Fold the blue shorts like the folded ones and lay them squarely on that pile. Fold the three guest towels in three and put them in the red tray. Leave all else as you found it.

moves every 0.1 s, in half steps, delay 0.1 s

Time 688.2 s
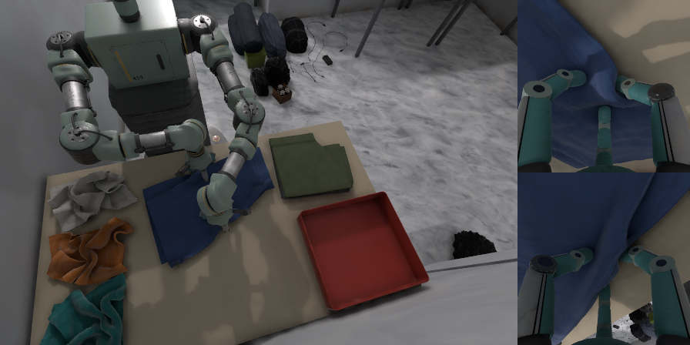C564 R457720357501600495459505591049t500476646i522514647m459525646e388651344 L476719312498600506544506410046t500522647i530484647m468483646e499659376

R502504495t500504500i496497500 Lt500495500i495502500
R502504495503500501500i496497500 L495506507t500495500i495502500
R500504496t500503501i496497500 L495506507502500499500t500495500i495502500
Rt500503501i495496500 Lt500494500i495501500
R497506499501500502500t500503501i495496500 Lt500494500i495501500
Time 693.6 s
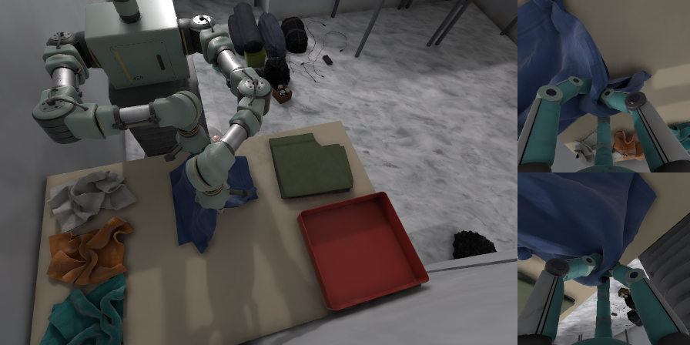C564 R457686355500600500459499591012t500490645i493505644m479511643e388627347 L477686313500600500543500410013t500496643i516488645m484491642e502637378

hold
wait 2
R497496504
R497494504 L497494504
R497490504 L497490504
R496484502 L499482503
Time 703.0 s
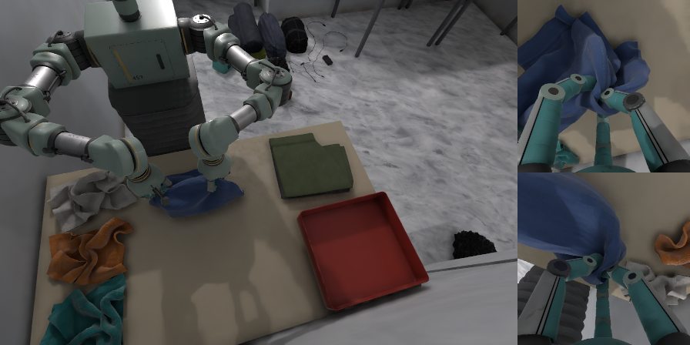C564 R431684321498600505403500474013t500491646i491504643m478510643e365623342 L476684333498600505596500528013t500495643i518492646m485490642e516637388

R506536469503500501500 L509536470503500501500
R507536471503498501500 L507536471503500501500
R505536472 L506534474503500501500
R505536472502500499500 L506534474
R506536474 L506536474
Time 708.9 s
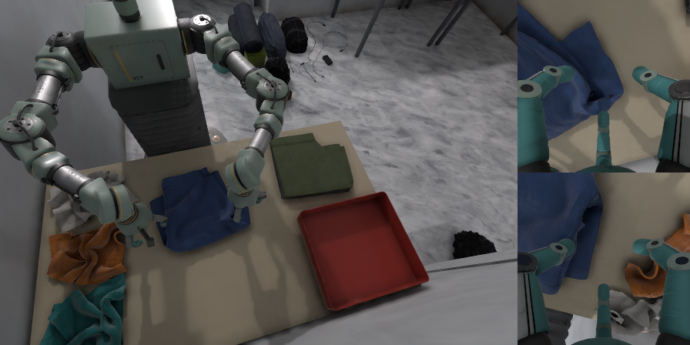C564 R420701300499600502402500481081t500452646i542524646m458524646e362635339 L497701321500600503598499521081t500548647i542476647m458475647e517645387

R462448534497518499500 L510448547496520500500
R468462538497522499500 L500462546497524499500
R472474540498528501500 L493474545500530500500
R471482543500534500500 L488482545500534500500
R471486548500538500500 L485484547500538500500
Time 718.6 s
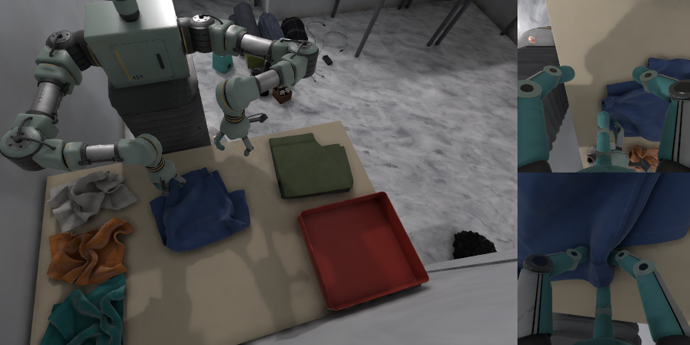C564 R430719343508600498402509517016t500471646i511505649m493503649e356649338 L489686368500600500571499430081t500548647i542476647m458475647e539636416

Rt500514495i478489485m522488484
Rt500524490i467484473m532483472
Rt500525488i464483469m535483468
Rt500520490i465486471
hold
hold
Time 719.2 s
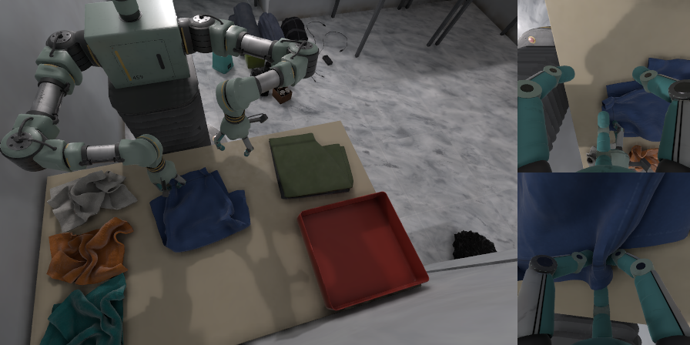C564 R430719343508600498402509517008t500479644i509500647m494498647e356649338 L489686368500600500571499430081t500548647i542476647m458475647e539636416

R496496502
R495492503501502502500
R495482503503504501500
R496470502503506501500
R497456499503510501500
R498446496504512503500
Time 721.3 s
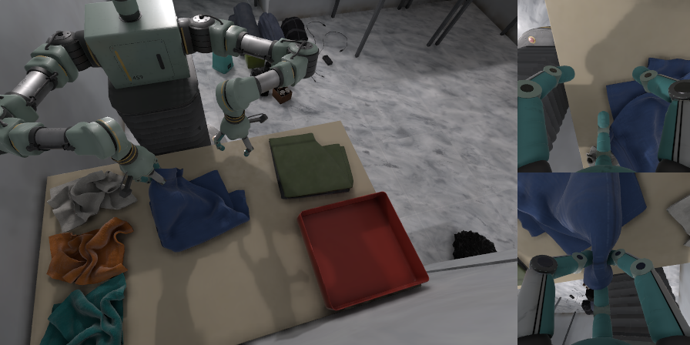C564 R429679333518598507422510562008t500480643i510499647m495498647e350630339 L489686368500600500571500430081t500548647i542476647m458475647e539636416

R501442477507524492500
R502442478509524491500
R502442478509522491500
R501442481510522490500
R501442481510522490500
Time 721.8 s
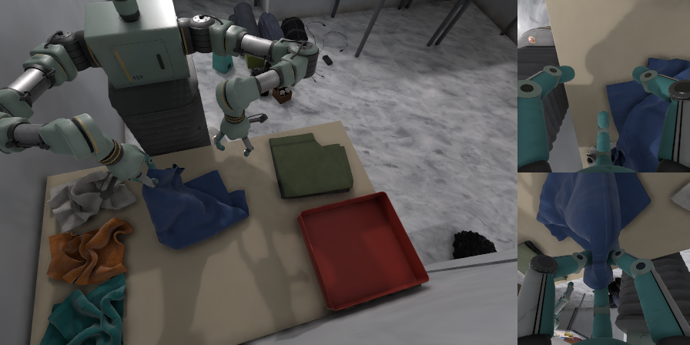C564 R430667327526596509435511576008t500480643i510499647m495498647e348626340 L489686368500600500571499430081t500548647i542476647m458475647e539636416

R502442483510524490500
R502442483510522490500
R502442483510522490500
R502442483510522490500
R502442483510522490500
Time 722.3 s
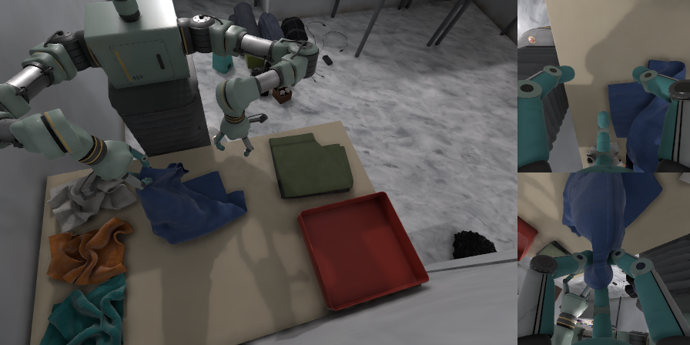C564 R431654323535593512450508586008t500480643i510499647m495498647e348622342 L489686368500600500571499430081t500548647i542476647m458475647e539636416

R502444483510522490500
R501450486510520490500
R500460488507516492500
R498470492506510494500
R498478496503506496500
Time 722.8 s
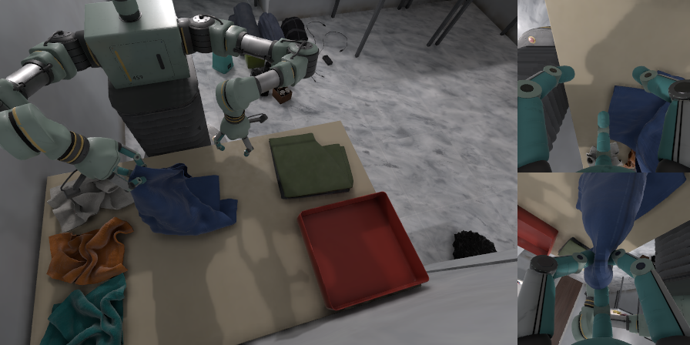C564 R432644319544589513464504593007t500480643i510499647m495498647e349619343 L489686368500600500571499430081t500548647i542476647m458475647e539636416

hold
hold
hold
hold
hold
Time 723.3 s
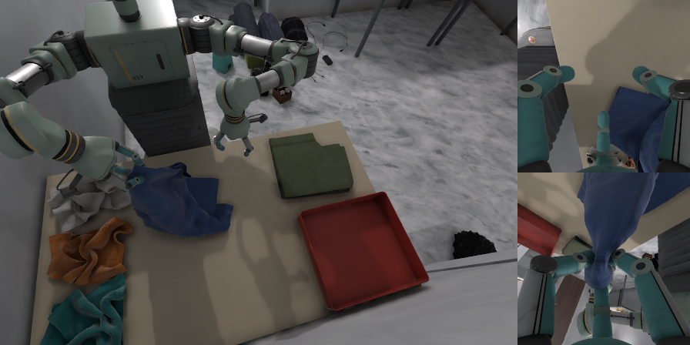C564 R433642318545588513466504594007t500480643i510499647m495498647e350618343 L489686368500600500571499430081t500548647i542476647m458475647e539636416

hold
hold
hold
hold
hold
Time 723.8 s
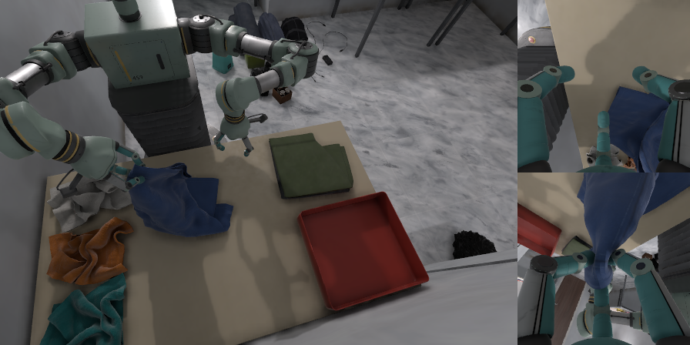C564 R433642318545588513466504594007t500480643i510499647m495498647e350618343 L489686368500600500571499430081t500548647i542476647m458475647e539636416

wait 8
L497492499501502502500t500509500i507496500m493496500
L496484497500502504500t500510500i508495500m492496500
L495468491498504508500
L492456486495506512500m496498500
L489440479492510515500
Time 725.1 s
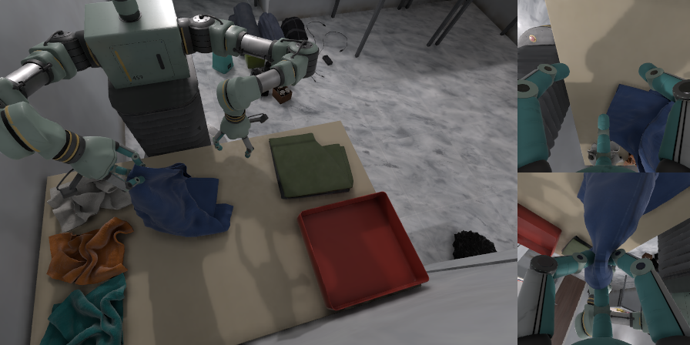C564 R433642318545588513466504594007t500480643i510499647m495498647e350618343 L489684367498600500570501429097t500557647i549472647m451472647e539635416

L483432473491512521500
L478428469490514524500
L476430465490514524500
L473434462490514524500
L470438462490514524500
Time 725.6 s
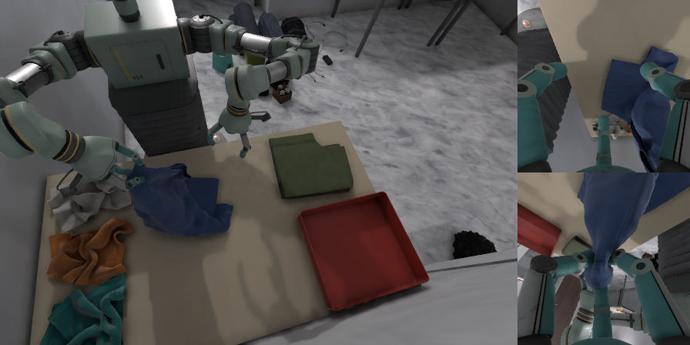C564 R433642318545588513466504594007t500480643i510499647m495498647e350618343 L485670360482598494563507423100t500558647i550471647m450471647e538632416

L466446462491514525500
L465452460491514525500
L462460459488514525500
L459464458486514524500
L452468458483514523500
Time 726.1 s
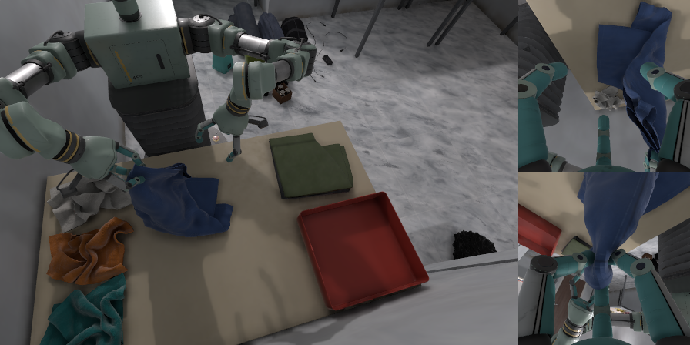C564 R433642318545588513466504594007t500480643i510499647m495498647e350618343 L478658351463592491552512416100t500558647i550471647m450471647e535631411

L448470455483514523500
L443474454485514522500
L443478454485512522500
L446484459488510520500
L454488466489508517500
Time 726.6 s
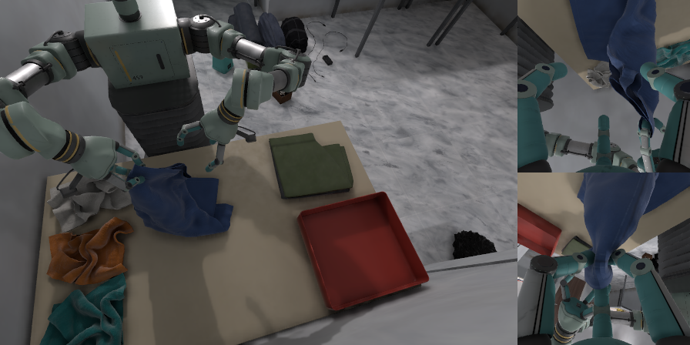C564 R433642318545588513466504594007t500480643i510499647m495498647e350618343 L466652340446583485540510409100t500558647i550471647m450471647e531634403

L466492475491506512500
L476494486493504508500
hold
hold
hold
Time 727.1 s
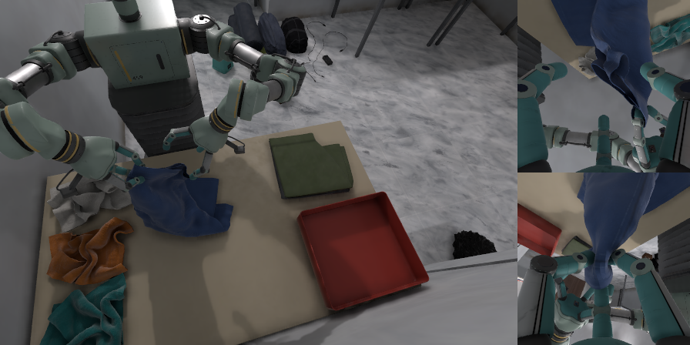C564 R433642318545588513466504594007t500480643i510499647m495498647e350618343 L459651335438577483535508407100t500558647i550471647m450471647e527638398

L494502501
L490508499
L482518496
L475526496
L469530494
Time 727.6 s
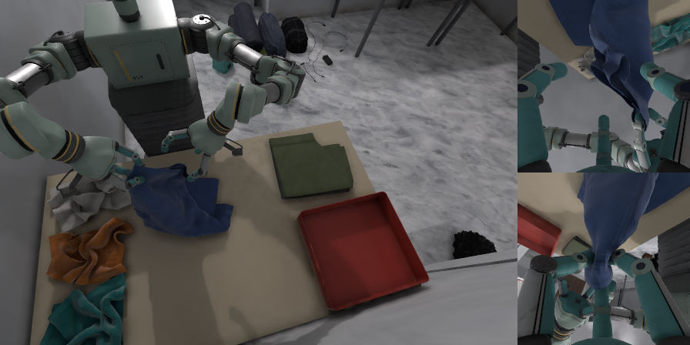C564 R433642318545588513466504594007t500480643i510499647m495498647e350618343 L457653334438577483535508407100t500558647i550471647m450471647e527639397

L468534492
L467534490
L467536490
L468534492
L471530493
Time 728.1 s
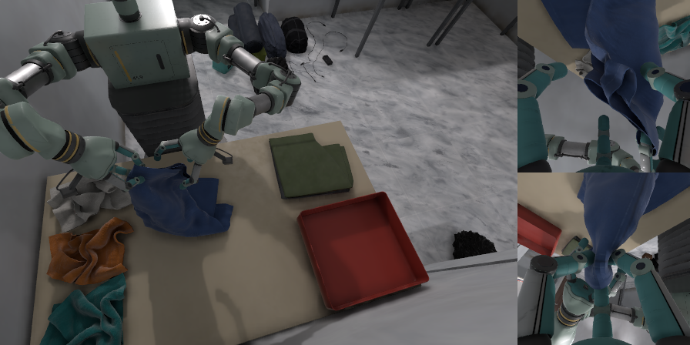C564 R432642318545588513466504594007t500480643i510499647m495498647e350618343 L450661332438577483535508407100t500558647i550471647m450471647e524643394

L477524495
L483516498
L491508500
R499496503
L496498502500502500500
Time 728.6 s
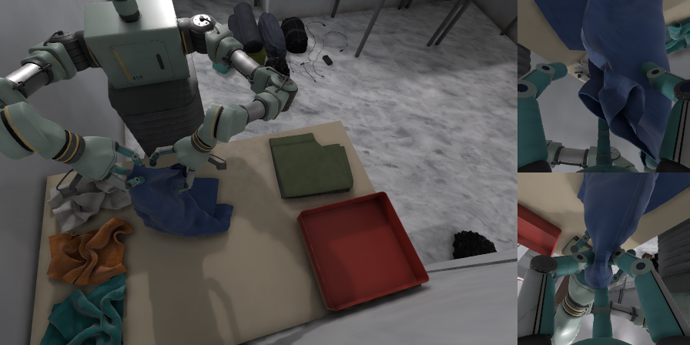C564 R432642318545588513466504594007t500480643i510499647m495498647e350618343 L446666330438577483535508407100t500558647i550471647m450471647e522647392

hold
hold
Lt500494500i497502500m503502500
Lt500493500m504502500
Lt500494500i497502500
Lt500498500i496502500m504502500
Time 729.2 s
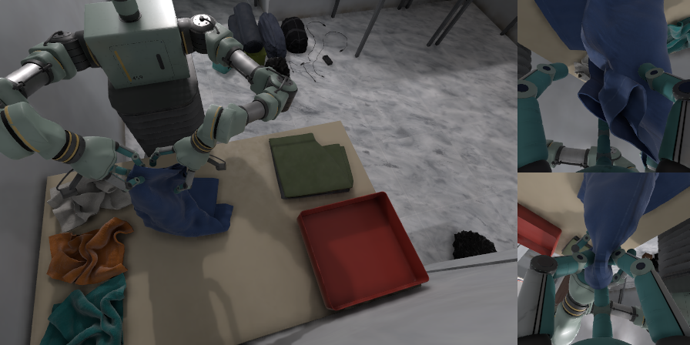C564 R433642318545588513466504594007t500480643i510499647m495498647e350618343 L446666330438577484534508407097t500555647i549471647m451472647e522647392

Li496502500m504502500
Li496502500m504502500
Lt500496500i496503500m504502500
Li496503500m504502500
Lt500495500i496503500m504503500
Lt500495500i496502500m504503500
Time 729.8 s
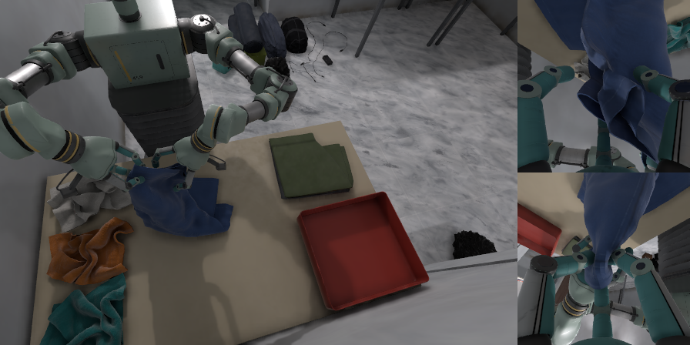C564 R433642318545588513466504594007t500480643i510499647m495498647e350618343 L446666330438577484535508407081t500548647i541476647m459476647e522647392

Lt500495500i496502500m504503500
Lt500495500i495503500m505503500
Lt500495500m505502500
Lt500495500i495503500m505502500
Lt500495500i495503500m505503500
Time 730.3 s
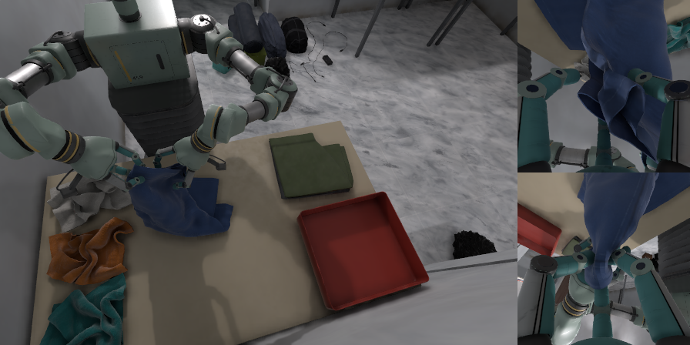C564 R433642318545588513466504594007t500480643i510499647m495498647e350618343 L446666330438577484535508407067t500541647i536479647m465480647e522647392

Lt500495500i495503500m505503500
Lt500495500i495503500m505503500
Lt500495500i495503500m505503500
Lt500494500i495503500m505503500
Lt500495500i495503500m505503500
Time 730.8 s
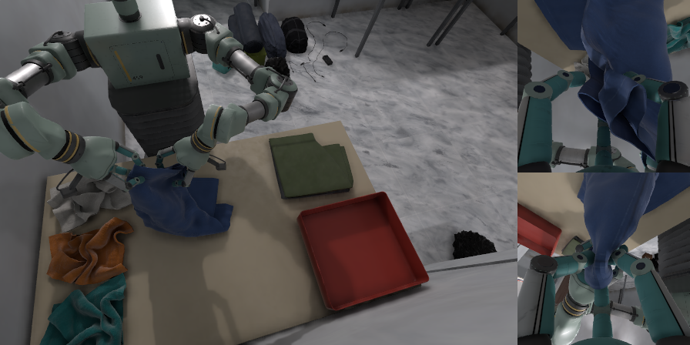C564 R433642318545588513466504594007t500480643i510499647m495498647e350618343 L446666330438577484535508407053t500534647i529483647m471483647e522647392

Lt500495500i495503500m505503500
Lt500495500i495503500m505503500
Lt500495500i495503500m505503500
Lt500495500i495503500m505503500
Lt500495500i495503500m505503500
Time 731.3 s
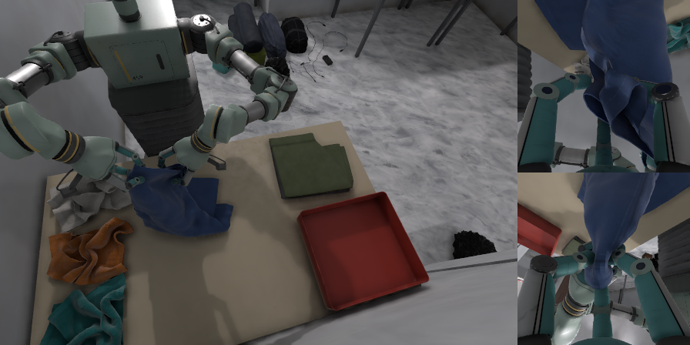C564 R433642318545588513466504594007t500480643i510499647m495498647e350618343 L446666330438577484535508407035t500526647i522487647m479488647e522647392

Lt500495500i494503500m505503500
Lt500495500i494503500m505503500
Lt500495500i494503500m505503500
Lt500495500i494504499m505503499
Lt500495500i494504499m505503499
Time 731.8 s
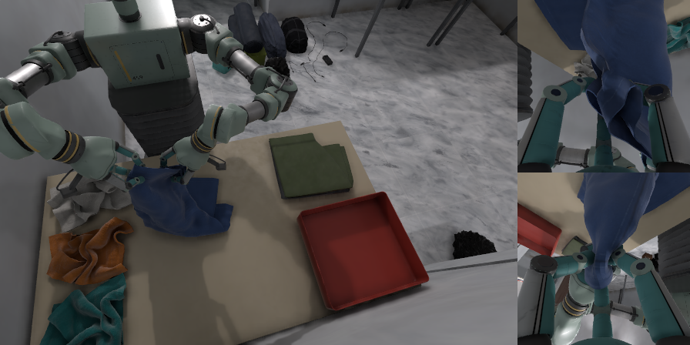C564 R433642318545588513466504594007t500480643i510499647m495498647e350618343 L446666330438577484535508407019t500518647i515491647m485491647e522647392

Lt500495500i494504500m505503500
Lt500495500i495503500m504503500
Lt500494500i495503500m504503500
Lt500494499i494504499m505503499
Lt500493499i493504499m506503499
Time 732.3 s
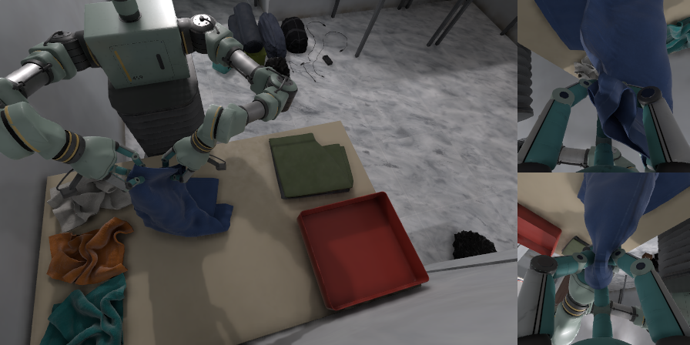C564 R433642318545588513466504594007t500480643i510499647m495498647e350618343 L446666330438577484535508407007t500513648i509495648m490494648e522647392

Lt500497499i492505498m506504499
Li497502498m507504499
Lt500490495i488507493m510506494
Lt500479489i476514483m522513484
L499498503t500471482i466520471m531518472
Lt500470480i464521467m534520469
hold
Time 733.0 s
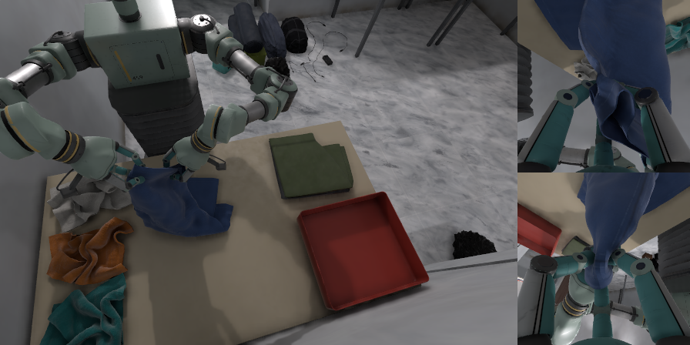C564 R433642318545588513466504594007t500480643i510499647m495498647e350618343 L446666330438577484535508407003t500510648i507495648m492495648e522647392

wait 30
R497496504 L502494504500500496500
R497494506500502500500 L506488506501500493500
R496494509 L513480507500500488500
R495492512 L517472511502502483500
R494490515500502500500 L523462513504502477500
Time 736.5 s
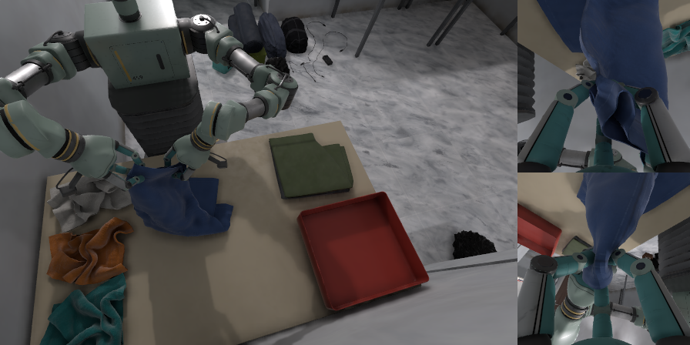C564 R432642319545588513467503594007t500480643i510499647m495498647e349618343 L447664331441580484535507407003t500510648i507495648m492495648e522644392

R493488517502504499500 L526454515505504472500
R491488521 L525450516506504469500
R490490524502504499500 L523448517506504469500
R491488525 L519448519506504469500
R492488527501504502500 L517446518506504469500
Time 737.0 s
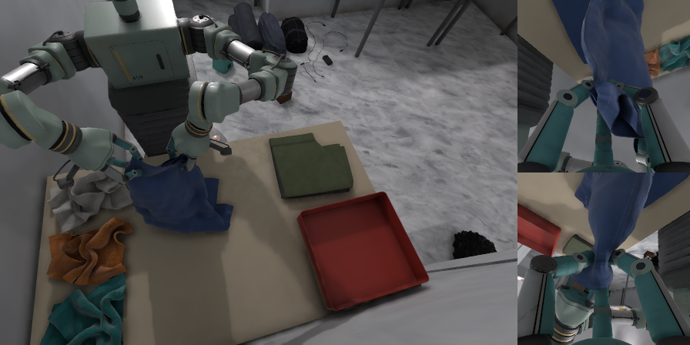C564 R431640322546588512469503595007t500480643i510499647m495498647e347617343 L453656334457590488534504406003t500510648i507495648m493495648e519629392

R492488527501504502500 L512446518505506468500
R490488528503504501500 L511446519506506469500
R488488529503504501500 L507444521506506469500
R489486531503504501500 L505444522507506471500
R490488528503504501500 L503450521506506474500
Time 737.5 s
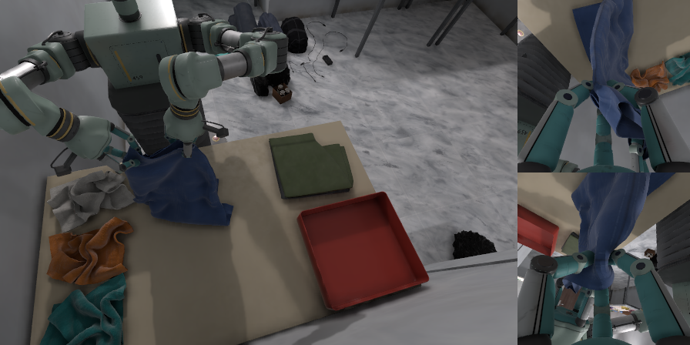C564 R429638328545588512472501596007t500480643i510499647m495498647e344617344 L457644338481598495530500405003t500510648i507495648m493495648e511611392

R491488525503504501500 L500456521505506479500
R493492520 L500468516503504485500
R496494514 L501478511503502489500
L501488506
hold
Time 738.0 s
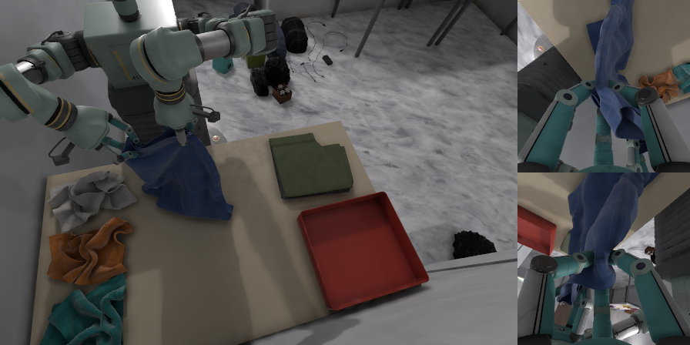C564 R428636333546588513473500596007t500480643i510499647m495498647e342616344 L458636341495600499527500404003t500510648i507495649m493495648e503599394

R496498502
hold
hold
hold
hold
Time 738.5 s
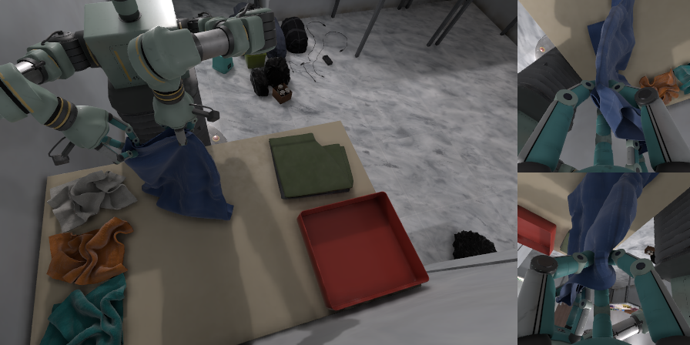C564 R428636333546588513473500596007t500480643i510499647m495498647e342616344 L458636341495600499527500404003t500510648i507495649m493495648e502599394

R498496501 L502494504
R498486501e507496496 L502486504e501492497
R498472501e507482496 L502472504e501478497
R498456501e505464497 L502456504e500464496
R498444501e504450500 L502444504e496452497
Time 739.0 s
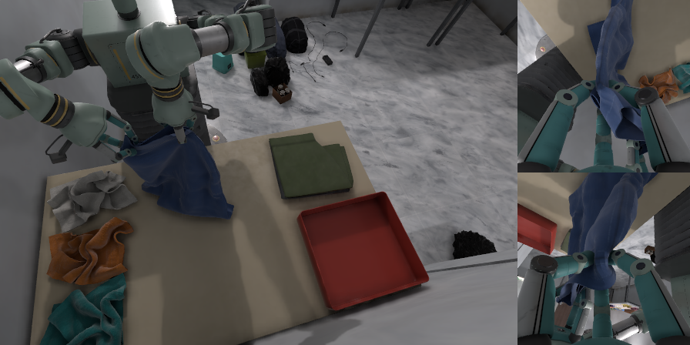C564 R428633333546588513473500596007t500480643i510499647m495498647e342615344 L458633341495600499527500404003t500510648i507495649m493495648e502597394

R499438503e505442502 L500436504e495446498
R498440501e504444500 L499440503e496448497
R498444501e504446500 L501442502e498448496
R498444501e504448500 L501442502e498448496
R498446501e504448498 L501444502e498450496
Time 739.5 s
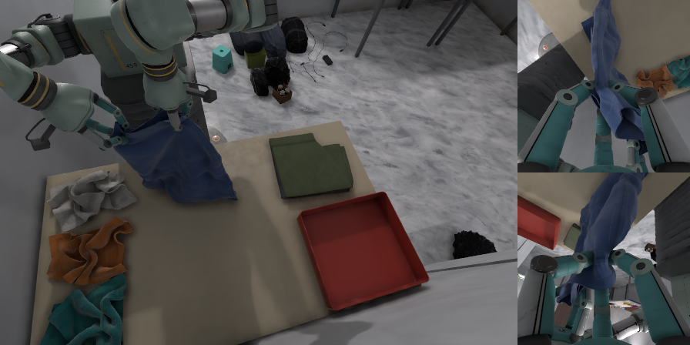C564 R428620333546588513473500596007t500480643i510499647m495498647e342602344 L458620341496600499527500404003t500510648i507495649m493495648e502585394

R498446501e502450499 L501446502e500452496
R496446502e502448499 L501446502e500452496
R496446502e502448499 L502446504e501452497
R498446501e503448501 L500444504e499450498
R498448501e504450498 L500446504e499452498
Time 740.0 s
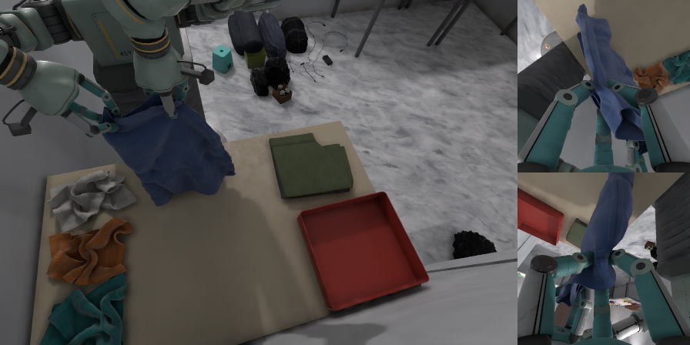C564 R428608333546588513473500596007t500480643i510499647m495498647e342590344 L458608341496600499527500404003t500510648i507495649m493495648e502573394

R498450501e504452498 L501448502e500454496
R498456501e501458497 L501456502e503458494
R498468501e500468496 L501468502e505470493
Le503486494
hold
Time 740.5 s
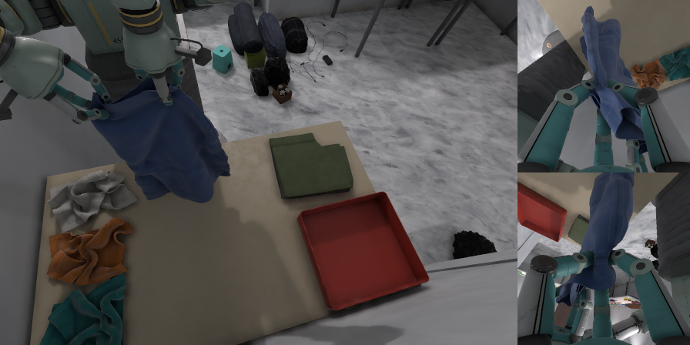C564 R428599333546588513473500596007t500480643i510499647m495498647e342580344 L458599341496600499527500404003t500510648i507495649m493495648e502562394

hold
hold
hold
hold
L500496504
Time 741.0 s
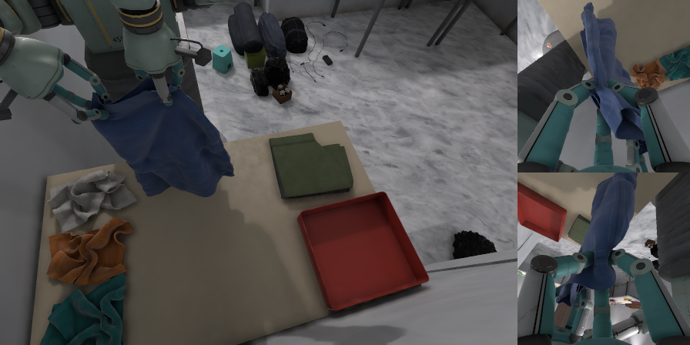C564 R428599333546588513473500596007t500480643i510499647m495498647e342579344 L458599341496600499527500404003t500510648i507495649m493495648e503561394

hold
hold
hold
hold
hold
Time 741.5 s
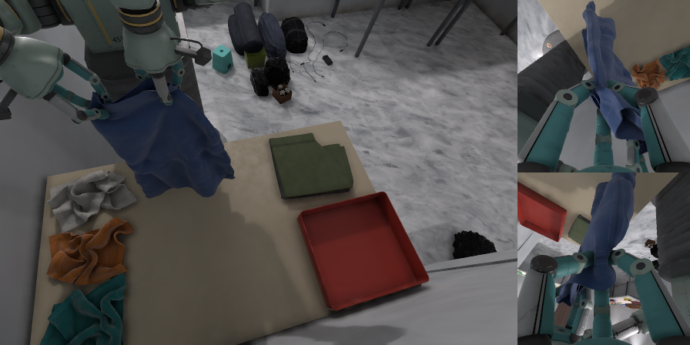C564 R428599333546588513473500596007t500480643i510499647m495498647e342579344 L458599341496600499527500404003t500510648i507495649m493495648e503561394

hold
hold
hold
hold
hold
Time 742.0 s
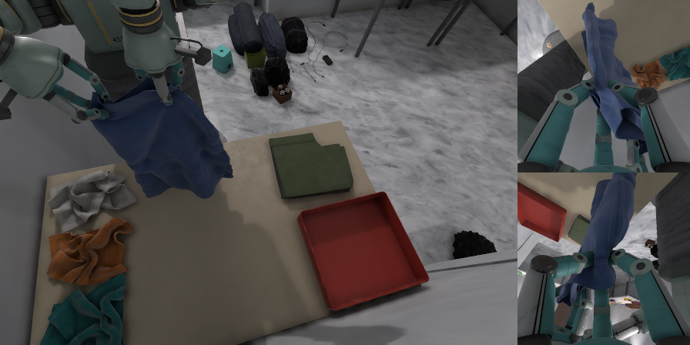C564 R428599333546588513473500596007t500480643i510499647m495498647e342579344 L458599341496600499527500404003t500510648i507495649m493495648e503561394

hold
hold
hold
hold
hold
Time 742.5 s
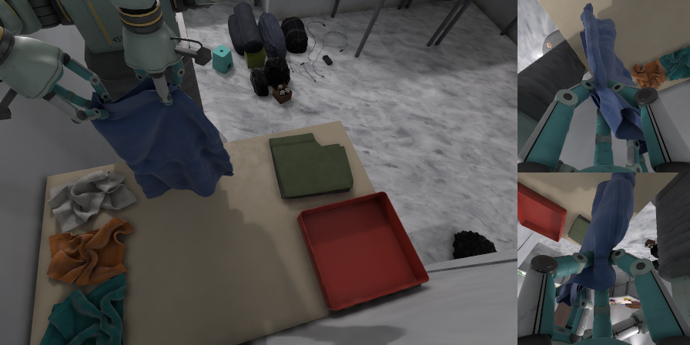C564 R428599333546588513473500596007t500480643i510499647m495498647e342579344 L458599341496600499527500404003t500510648i507495649m493495648e503561394

hold
hold
hold
hold
hold
hold
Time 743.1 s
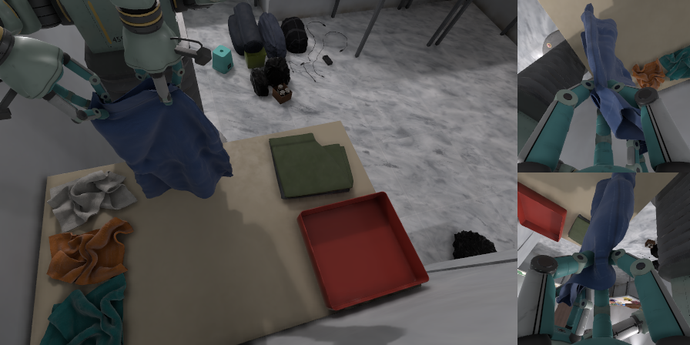C564 R428599333546588513473500596007t500480643i510499647m495498647e342579344 L458599341496600499527500404003t500510648i507495649m493495648e503561394

hold
hold
hold
hold
hold
B500504500
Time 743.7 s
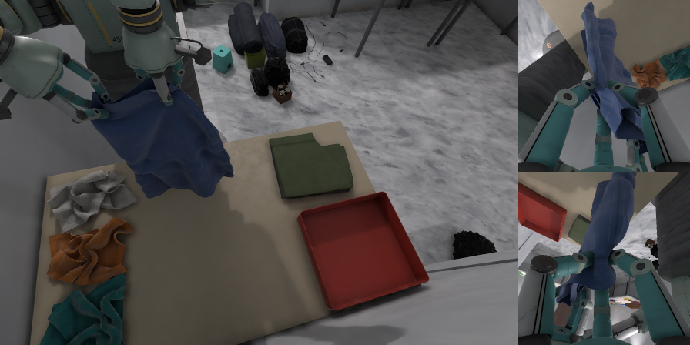C564 R428599333546588513473500596007t500480643i510499647m495498647e342579344 L458599341496600499527500404003t500510648i507495649m493495648e503561394

B500512500
L505498504498500501500 B500521500
B500530501
B500538501
B500545501
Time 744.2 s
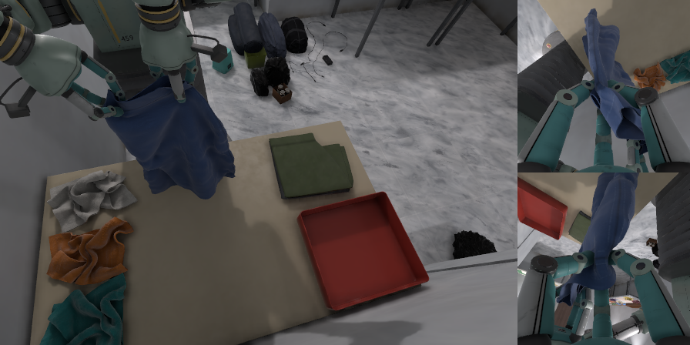C564 R437599335546588513473500596007t500480643i510499647m495498647e350579346 L467599343496600499527500404003t500510648i507495649m493495648e511562397

B500551500
R496498502 B500557501
B500561501
B500564501
B500566501
